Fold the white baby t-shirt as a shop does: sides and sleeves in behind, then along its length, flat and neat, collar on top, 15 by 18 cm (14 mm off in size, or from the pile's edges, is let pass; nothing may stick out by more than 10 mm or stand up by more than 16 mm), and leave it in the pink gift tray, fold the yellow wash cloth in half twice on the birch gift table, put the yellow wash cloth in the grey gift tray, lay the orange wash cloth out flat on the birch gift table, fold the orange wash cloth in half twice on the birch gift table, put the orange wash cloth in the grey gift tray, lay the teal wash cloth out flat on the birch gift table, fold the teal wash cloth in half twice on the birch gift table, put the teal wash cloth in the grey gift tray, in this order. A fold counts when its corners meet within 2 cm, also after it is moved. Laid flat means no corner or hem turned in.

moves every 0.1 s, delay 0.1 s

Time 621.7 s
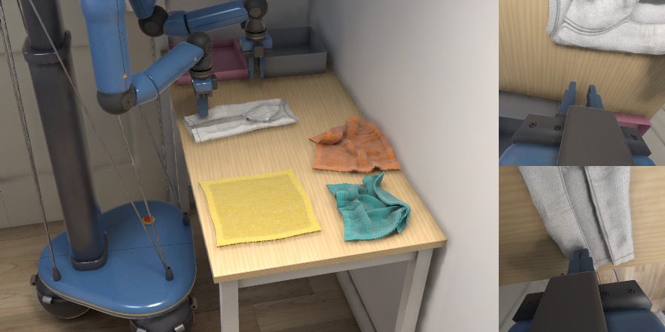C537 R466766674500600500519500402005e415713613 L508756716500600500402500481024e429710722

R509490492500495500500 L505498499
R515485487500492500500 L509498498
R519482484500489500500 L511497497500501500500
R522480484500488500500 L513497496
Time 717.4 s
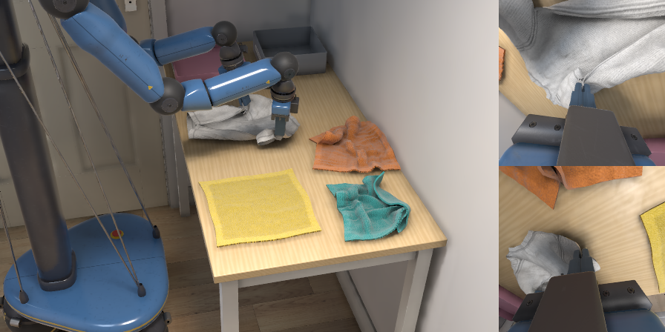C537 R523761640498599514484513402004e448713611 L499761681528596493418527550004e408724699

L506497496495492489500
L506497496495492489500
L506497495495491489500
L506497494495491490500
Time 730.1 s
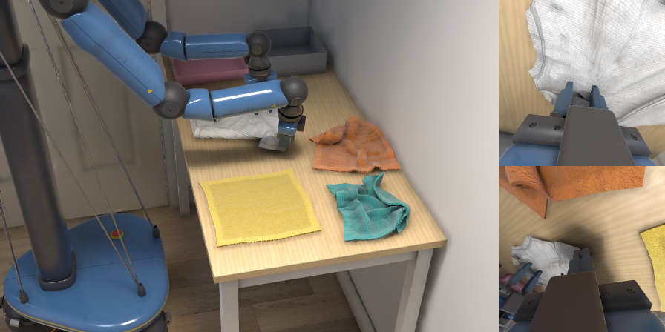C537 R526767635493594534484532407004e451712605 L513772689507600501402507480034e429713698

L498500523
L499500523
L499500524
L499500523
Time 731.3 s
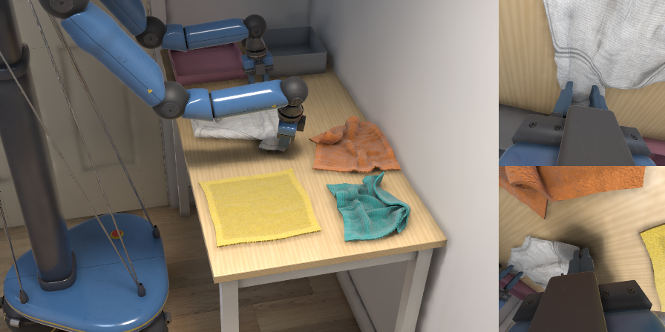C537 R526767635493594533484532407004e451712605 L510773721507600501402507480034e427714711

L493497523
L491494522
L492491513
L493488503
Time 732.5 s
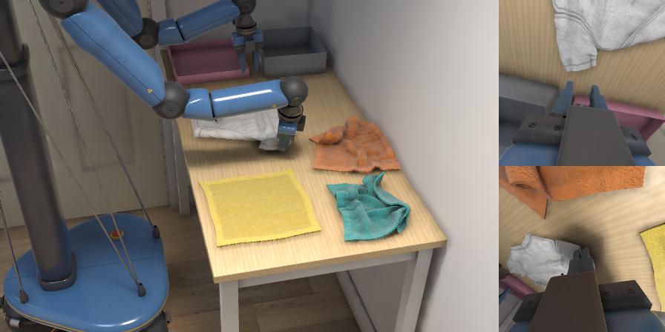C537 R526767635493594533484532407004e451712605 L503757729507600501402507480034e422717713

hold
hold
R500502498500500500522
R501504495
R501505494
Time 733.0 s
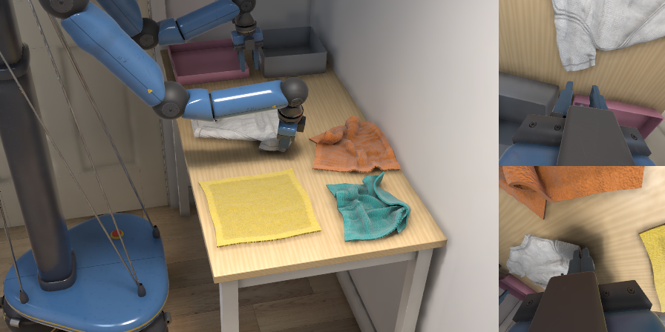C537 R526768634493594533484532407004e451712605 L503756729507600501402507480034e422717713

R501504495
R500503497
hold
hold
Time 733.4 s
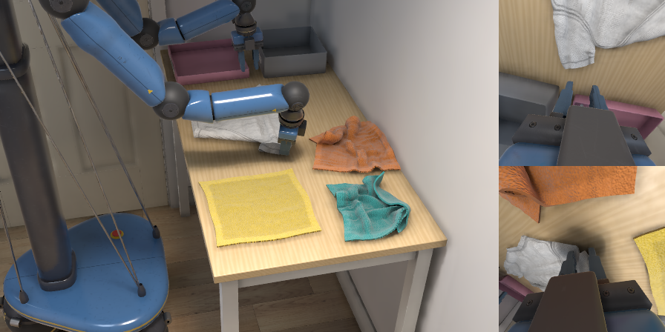C537 R526770633493594533484532407026e451712604 L503756729507600501402507480034e422717713

hold
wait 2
R501494493500498499500 L499499498
R501489487501495498500 L498498496
R499486488501492497500 L497497494499500500500
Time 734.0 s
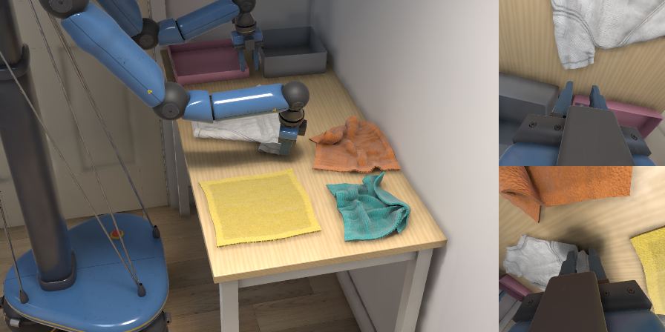C537 R527767630493594534487533406026e451712603 L502756728507600501402507480034e422717712

R497484491501490496500 L496497492498500500500
R495483496501488496500 L495497490
R493484500501487496500 L495497490498500499500
R491486503500487495500 L495496490498500499500
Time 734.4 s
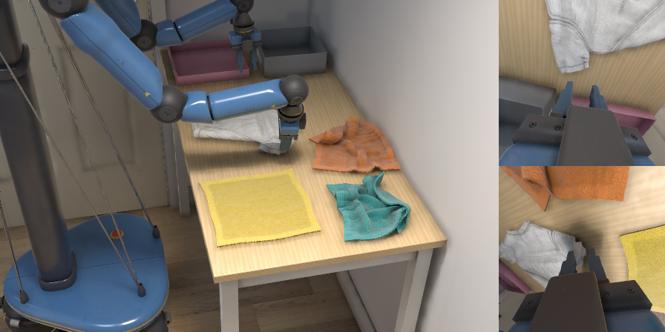C537 R525761628493594534503534406026e450713602 L501755724507600499402507480034e421718712

R489487504500487495500 L495496489498501500500
R489488505501486496500 L495497488498501500500
R489490506501486496500 L495498489498500500500
R489492506501486495500 L496498489498500500500
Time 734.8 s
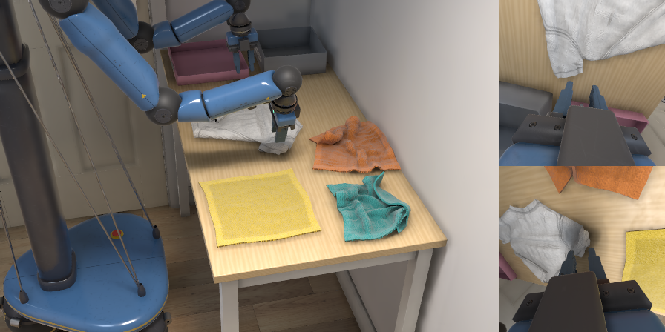C537 R520755630493594533528534410026e446715603 L498753719508600496402507481034e418719710

R490494506501486495500 L496498489498500499500
R490497506501487496500 L496498489498500499500
R490499506501487495500 L496498489498500500500
R491499506501486495500 L496499489498500500500
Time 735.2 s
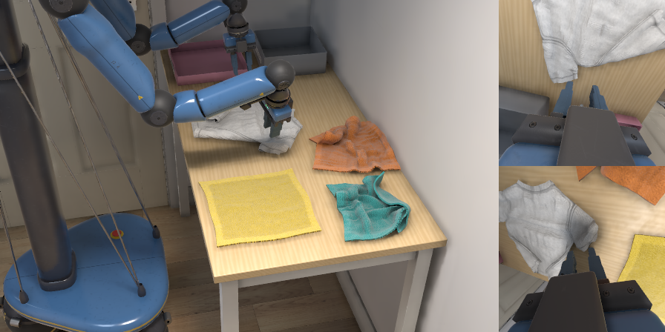C537 R516754632494594533546532417026e443717603 L497753715509599493402507480034e417720709

R491500507500486495500 L496499489497500500500
R491500507500487495500 L496499489497500499500
R491499507500487495500 L496500489498500499500
R491500508500487495500 L496500488498500500500
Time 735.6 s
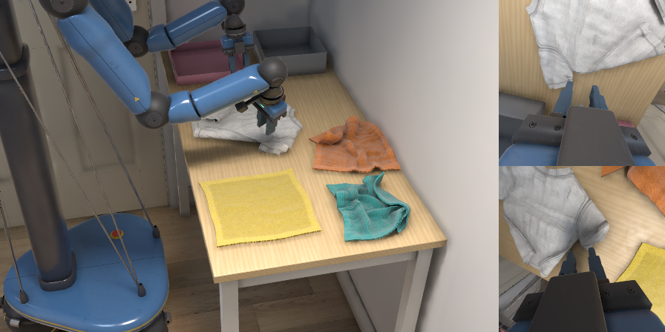C537 R512754635494594532564528429026e440719604 L495752710509599490402507480034e415721708

R491500508501487495500 L496500488497500500500
R491500508501486494500 L496500488497500499500
R491500508500486494500 L497500489497500499500
R490500509500487495500 L497500489497500499500
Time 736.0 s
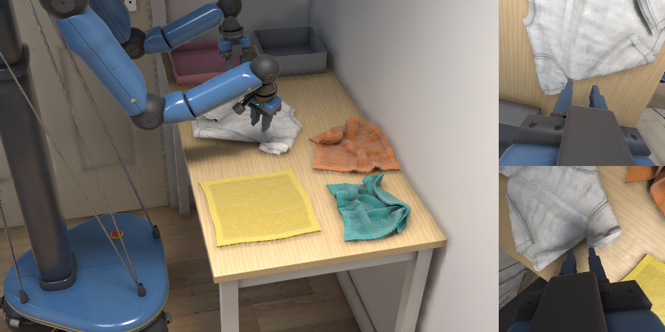C537 R509754639496595532580522444026e436720605 L493753705510598486402507480034e413722707

R491499510501487495500 L496500489497500500500
R491500510501487495500 L496500488498501500500
R491501510500486495500 L497500488498501500500
R491500510500486495500 L497501488497500499500
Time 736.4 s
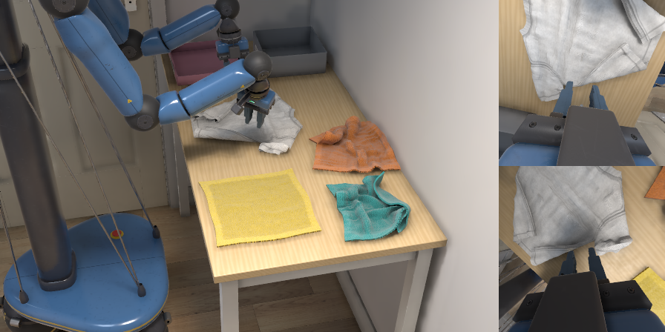C537 R504754644497595531592515464026e432722607 L492753699510598482402507480034e411723706

R491500510500487494500 L497501489497500499500
R491500511500487494500 L497501489497500499500
R491500511500487495500 L497501488
R491500512501487495500 L496501488498500500500
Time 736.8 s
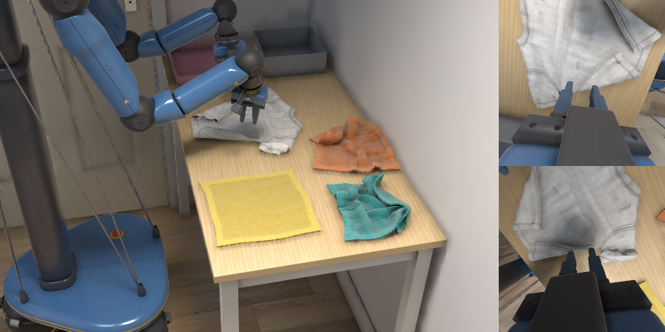C537 R501754648499595531598508481026e429723607 L491753695512597478402507480034e409723705

R491501512501487495500 L497501488497500500500
R491501512500486495500 L498502488497500499500
R492501512500487495500 L497502488497500499500
R492501512501488495500 L497502489
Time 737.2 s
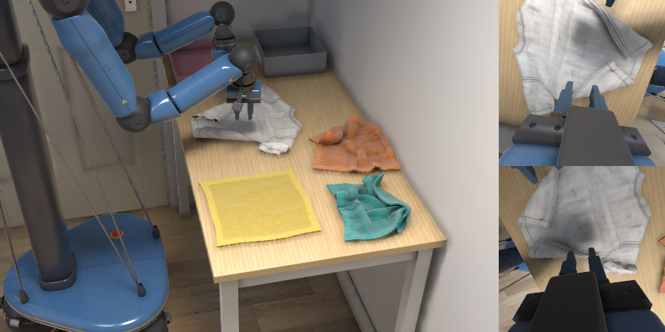C537 R497755653499595531600500502026e426724608 L489754689512596474402507480034e407724704

R493501511501489496500 L498501491498500500500
R494500508500491497500 L499501493498500500500
R496500506500494497500 L499501494
R498500503 L499501497
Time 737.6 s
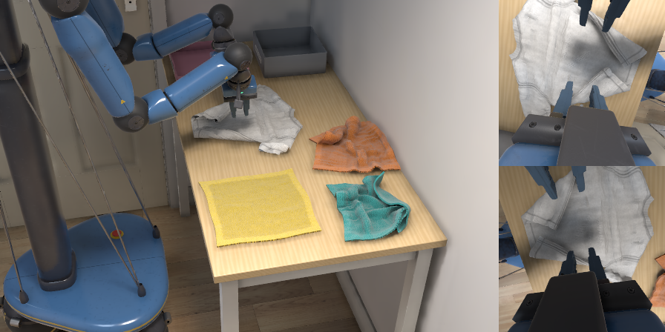C537 R494755658501595532598493518026e424725609 L489755685512595472402507479034e406725703

hold
hold
R498503502500500500497 L500503497499500500497
R495507504501500500500 L499507493
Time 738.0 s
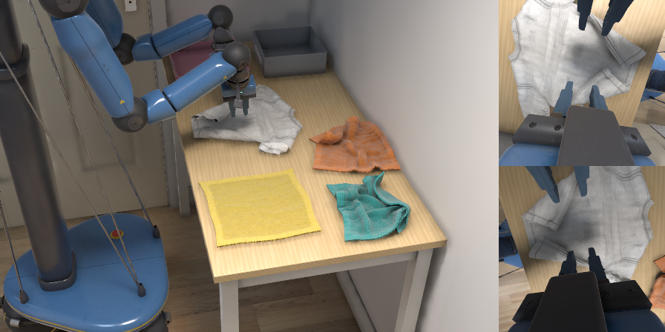C537 R494755658501595532598493518026e423725609 L488756684512595471402506479034e405725703

R492511506 L498511490499500499500
R491515507502500500497 L498514488498500499497
R490518507502500500497 L498518488
R490520508502500500500 L497520489498500500497
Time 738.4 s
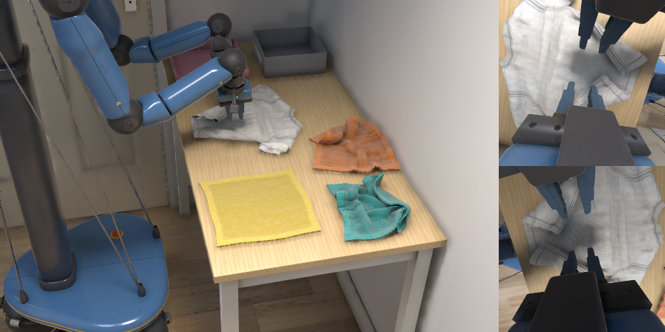C537 R490761661501594534598493518020e421726608 L488761680513594469402507479028e403725703

R491520507502500499497 L497520492
R493518506 L498518495499500499497
R496514504500500499497 L498515497500500499500
R497511502 L498511499501500499497
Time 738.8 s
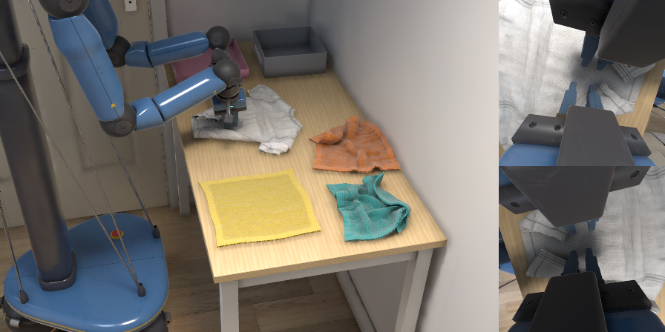C537 R487769664502594535598491518014e416727607 L487769677514594468402507479022e400726702

R498506498499500500500 L498505502
R499501494498500499500 L496501506502500500497
R499499489497501498500 L494501510503500500500
R499500486496501498500 L492501512504500500500
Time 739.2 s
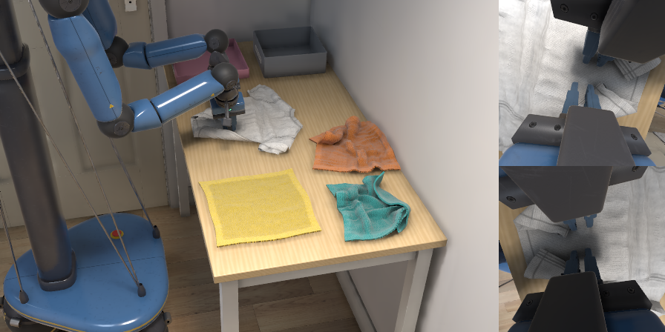C537 R486771662503594533598491518014e415727607 L486771679514594470402508479016e399727702

R498500484496500498500 L490500514505499500500
R497500482495500498500 L489501516506499500500
R496500481495501498500 L489501516505500500500
R496501481495501498500 L488501516505500500497
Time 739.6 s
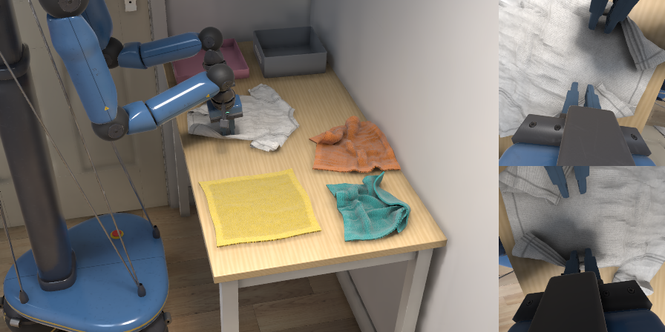C537 R485771655506596527598489518014e411728605 L481771685515596477403510479016e395727703

R496501482496500498500 L487501515505500499500
R495501483496500498500 L487501514505499499500
R494501482495501497500 L487501514505499499500
R494500482495501497500 L487502514505500499500
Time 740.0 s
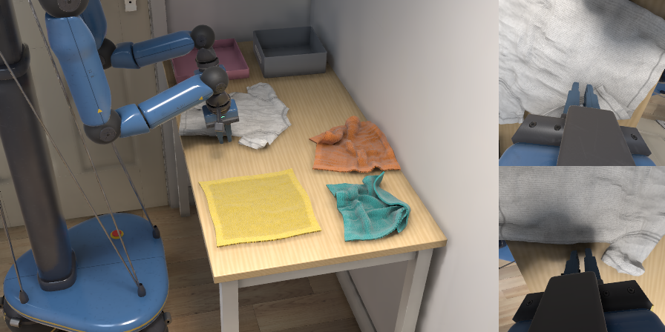C537 R483772647509597521597487518014e407729602 L476772691516597484403513479013e389728703

R494501482495500498500 L487502514505500500500
R494501482496500498500 L486502514505499500500
R494500482496500498500 L486502515505499499500
R494500482497500498500 L486501515504500499500
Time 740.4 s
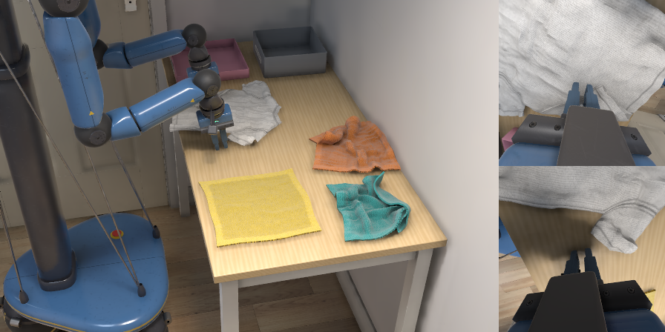C537 R480772639513598514597484518014e401729599 L470772698517598491403515480013e382729704

R494500482497501498500 L486501515504500499500
R494500482497501498500 L485501514503500499500
R495499482497500497500 L486501514503500499500
R497499482497500498500 L488501515504499499500
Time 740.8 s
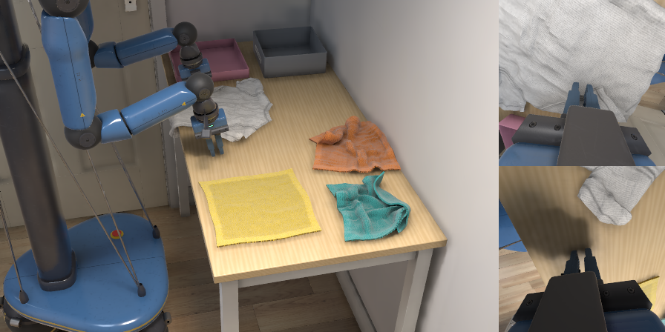C537 R478772631516598510597482519014e396729597 L464772704519598496404518480013e375729704

R500496483497501498500 L491499516504499500500
R502493485497501499500 L494497516503500500500
R503488490497500500500 L497492513503500500500
R503485495 L499486508503500501500
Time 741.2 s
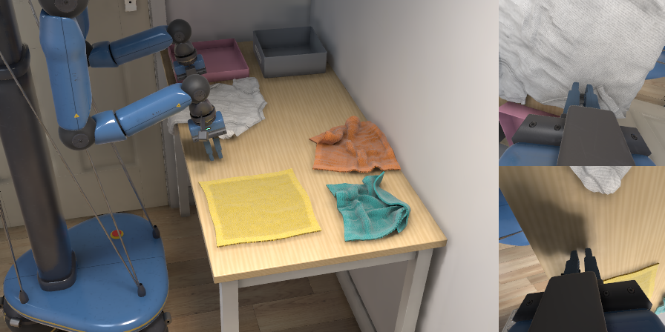C537 R478769623519598505596481519014e393729596 L460770711519598502404519481013e371729703

R503485499499500501500 L501483504
R505485501499500502500 L503483502500500501500
R508484503 L505484500
R509484504499500501500 L507483499500500501500
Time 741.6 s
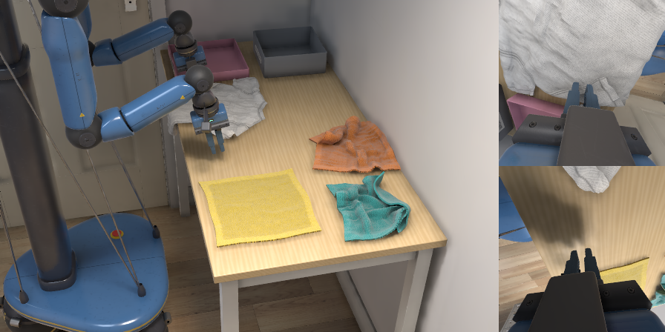C537 R480763623517598504597483519014e396729597 L461764713518598503404518481013e374729703

R510484504499500502500 L508483498500500502500
R510486504 L508484497
R508489504500500501500 L507487497
R506492503 L505491497
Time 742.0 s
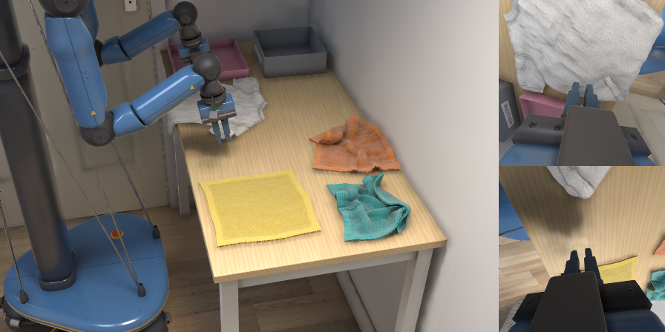C537 R484757625515599503597485519014e404729600 L464757712516599503403517481013e380729704

R503495501 L502495498
hold
L500500500
hold
R500500501500501500516 L501500500500500500517
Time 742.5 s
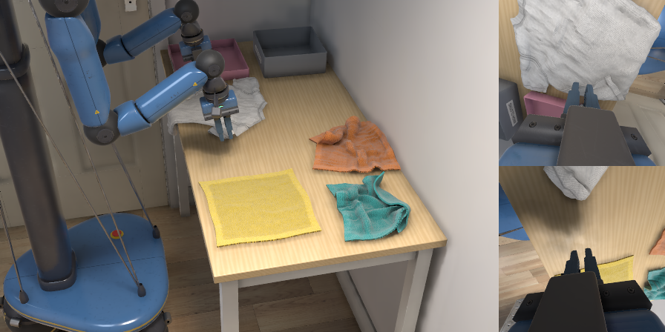C537 R485755625515599503597485519014e407729601 L465755711516599503403517481013e383729704

R502500505500503501500 L504500501500500501500
R503500510501505501500 L508500501
R505500515501507501500 L513500501499500501500
R507500519501510501500 L517500502499500502500
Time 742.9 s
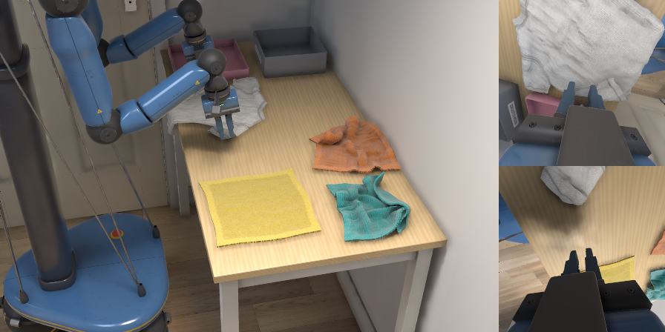C537 R486755628514599503598486514024e408728602 L468755711515599503403516481030e385729704

R508500523501512502500 L521500503
R508500525501514502500 L523501502500500502500
R508501525502514502500 L523501502500500502500
R507502524502514502500 L522501502500500502500
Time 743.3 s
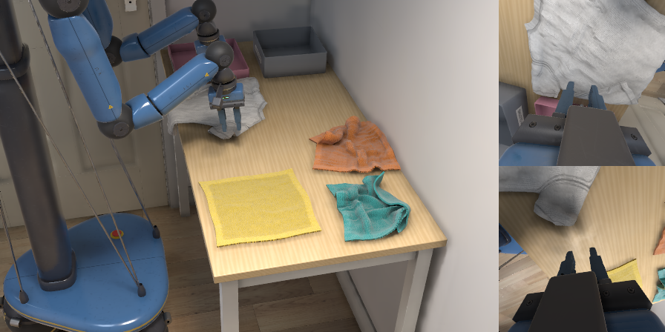C537 R489755639512599501599489495030e415727606 L477755712512599502403512481030e395727705

R507501524502514502500 L522501502499500502500
R507501524501514502500 L522501502499500502500
R506502523501514502500 L522502502500500502500
R505503522501514502500 L522503502500500502500
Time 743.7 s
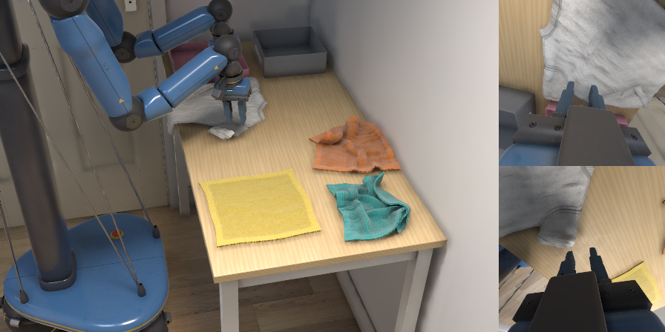C537 R493756649509600501596492473030e421725611 L487756713508600502402509481030e406725706

R505504522501514503500 L522504502499500502500
R505505522501513503500 L522505501499500503500
R504506521500513503500 L522506501500500503500
R504507520500514503500 L521507501500500502500
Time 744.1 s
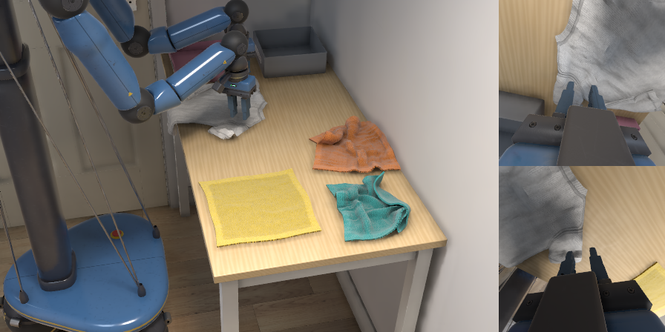C537 R495758659505600501588496454030e427722616 L497758713504600501402504481030e416720707

R503507518500513502500 L519507502499500502500
R502507516500511502500 L517506501499500502500
R501506513501509502500 L513505501
R502504509501506501500 L509504500500500501500
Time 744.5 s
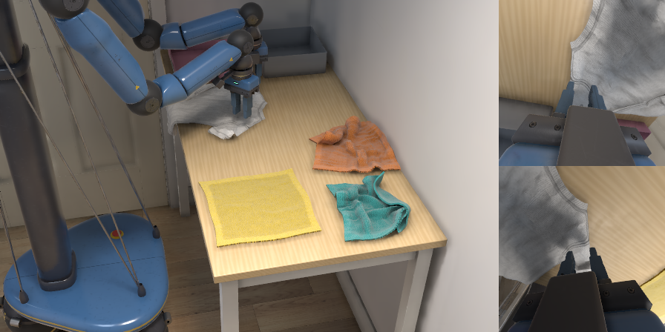C537 R496762667500600500577500437030e432719622 L506762714500600500402500481030e426715708

R501501504500503500500 L505502500
hold
hold
L499499500
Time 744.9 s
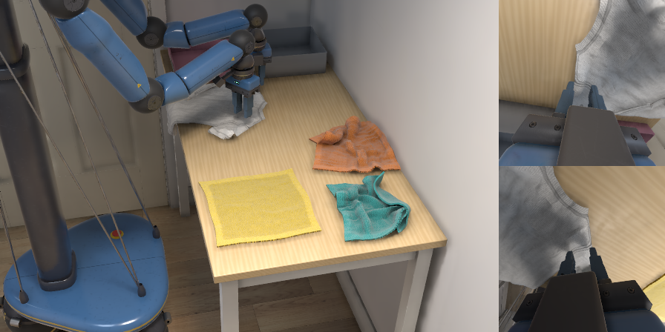C537 R497762668500600500576500434030e433719623 L507763714500600500402500481030e428714708

R499501500 L499500500
R499504500 L499503500
R500507500 L499507500
R500511500 L499512500
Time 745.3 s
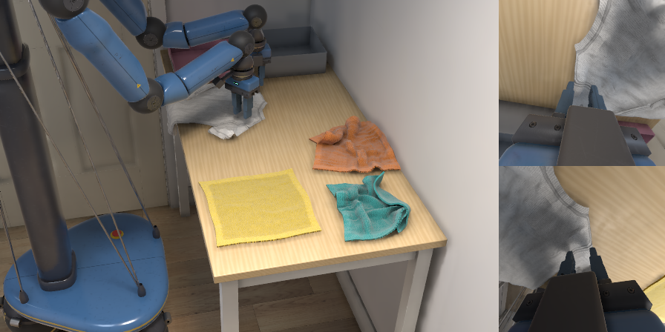C537 R497764668500600500576500435030e432719623 L507764714500600500402500481030e428714708

R499515501 L498515499
R499517501 L498516499
R499516501 L498516500
R499513500 L498513500
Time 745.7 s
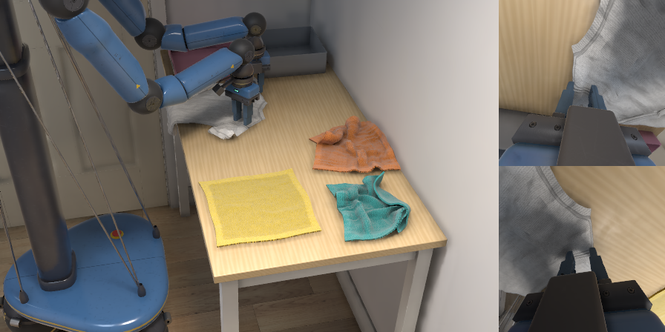C537 R496770669500600500576500435030e432719622 L506770714500600500402500481030e427714708

R500509500 L498509500
R500504500 L499504499
hold
L500502500
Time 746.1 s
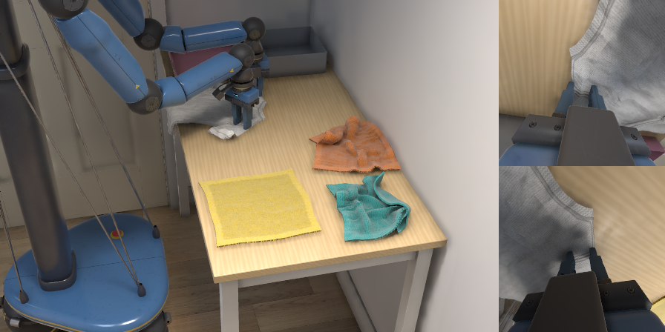C537 R496773669500600500576500435030e432719622 L506773714500600500402500481030e426715708

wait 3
R500502500500500500497 L500502500500500500497
hold
hold
R500502500500500501496 L500502500500500500496
hold
R500502499500500500497 L500502500500500500497
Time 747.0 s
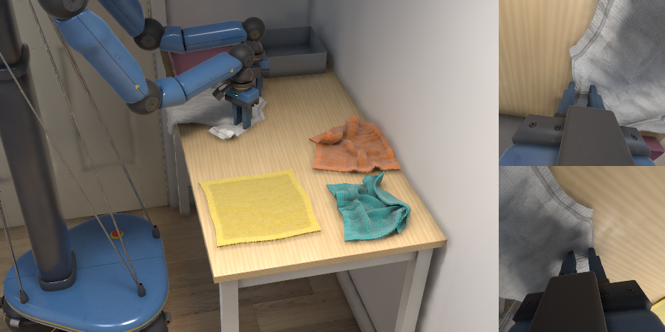C537 R496773669500600501576500435026e432719622 L506773714500600500402500481026e426715708

hold
R500501499499500500497 L500502500500500500497
hold
R500502500500500500497 L500502500500500500497
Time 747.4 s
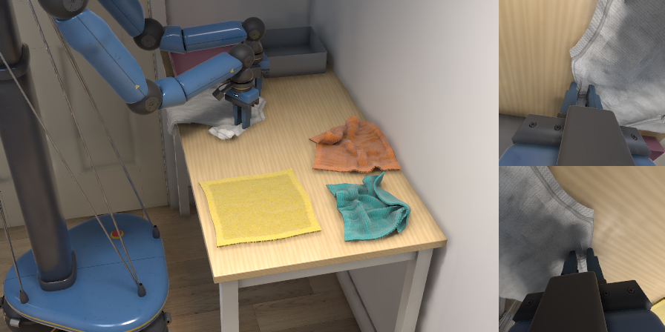C537 R496773669500600500576500435021e432719622 L505773714500600500402500481021e426715708

hold
R500501500500500500497 L500502500500500500497
hold
R501502500499500500497 L501502500500500500497
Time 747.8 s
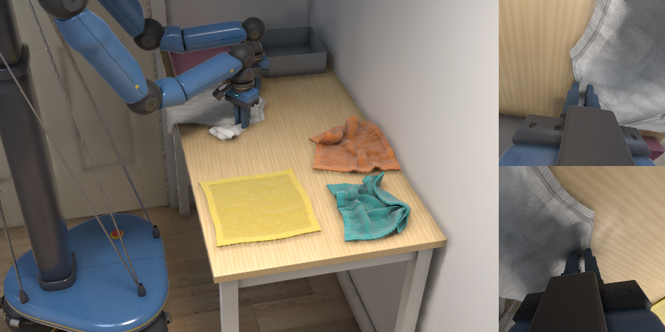C537 R496773669500600501576500435015e431719622 L505773714500600500402500481015e426715708

hold
R500502499500500500497 L500502500500500500497
hold
R500502499500500500497 L500502500500500500497
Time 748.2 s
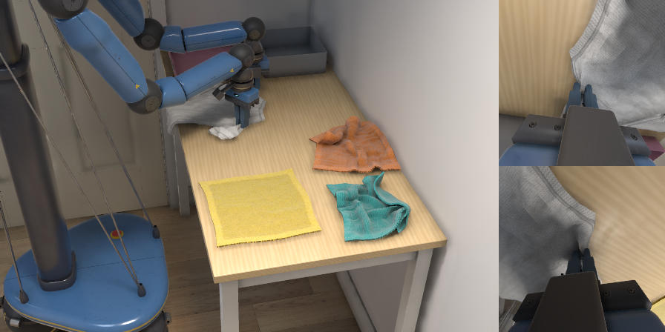C537 R496773669500600500576500435009e432719622 L506773714500600500402500481010e426715708

hold
R500502500
L501502500500500500497
hold
